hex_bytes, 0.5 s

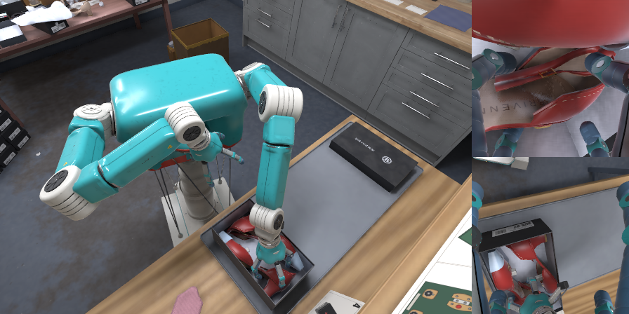R -53 627 461, 26 94 23, 95 -21 -24, 126, tips 0 -73 123, 73 0 123, 0 73 123, -73 0 123. L 115 858 219, 15 91 -38, 94 -1 35, 77, tips 0 45 123, 44 0 123, 0 -45 123, -50 0 123. Base. Camera 925, 0 80 60, 100 0 0

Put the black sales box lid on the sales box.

8008008008008008000008008008008008008008008008008008008008108214A180381780C6248008108018148008038007EB8017F0800800800800800
